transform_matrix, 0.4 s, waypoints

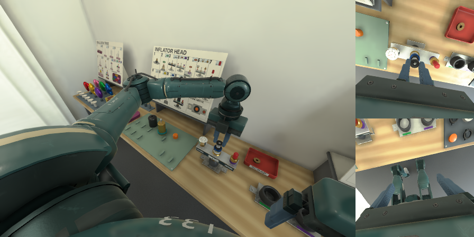R 243 -99 215, 0 0 -100, 0 -100 0, 110. L 438 114 141, 0 0 -100, 0 -100 0, 23. Base. Camera 98 53 476, 63 49 -60, 61 -79 0
right matrix: 1.000 0.000 0.000 0.243 0.000 -1.000 0.000 -0.099 0.000 0.000 -1.000 0.215; gripper: 0.110
left matrix: 1.000 -0.004 -0.001 0.438 -0.004 -1.000 -0.003 0.114 -0.001 0.003 -1.000 0.141; gripper: 0.023
base: 0.000 0.000 0.000

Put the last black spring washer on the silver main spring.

right matrix: 1.000 -0.001 0.000 0.243 -0.001 -1.000 0.000 -0.099 0.000 0.000 -1.000 0.215
left matrix: 1.000 0.002 0.006 0.438 0.002 -1.000 -0.004 0.114 0.006 0.004 -1.000 0.140; gripper: 0.035
